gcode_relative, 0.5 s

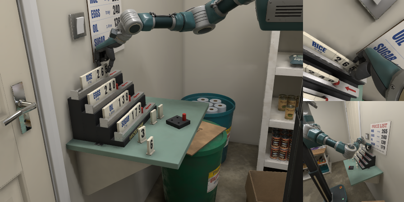R 664 -100 1011, 11 -3 -99, 99 -9 11, 8, tips 15 31 124, 16 63 125, 7 44 64, -10 41 58, -22 41 52. Base. Camera 128 951 1331, 29 -88 -37, -95 -30 -4

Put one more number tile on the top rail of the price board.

G91 G1 X-6.6 Y-1.0 Z32.1 A0.0 B0.0 C0.0 S21.3
M100 (thumb) 0.0 -2.3 0.0
M100 (index) -0.8 4.2 -0.1
M100 (middle) 0.0 -0.1 4.6
M100 (ring) 0.1 -1.0 3.8
M100 (little) 0.0 -0.4 3.5
